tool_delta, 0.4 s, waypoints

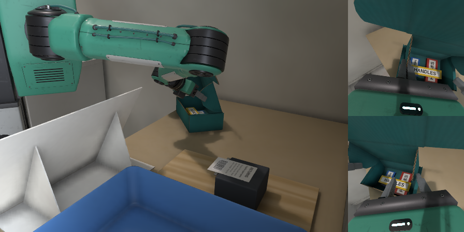R 99 364 1101, 65 59 49, 60 0 -80, 56. L 65 361 1282, 64 75 18, 26 0 -96, 2. Base. Camera 511, 0 38 93, 100 0 0

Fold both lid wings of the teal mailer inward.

R473491509483504511499 L469500510501532501498
